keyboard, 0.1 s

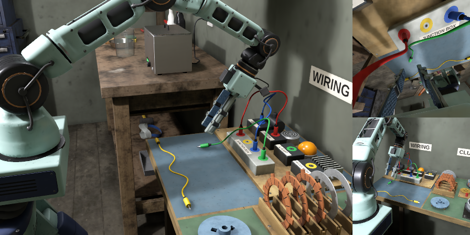R 97 435 967, -52 85 -6, 11 0 -99, 40. Base. Camera 516, 0 39 92, 100 1 0

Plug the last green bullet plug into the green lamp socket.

> d1 f7
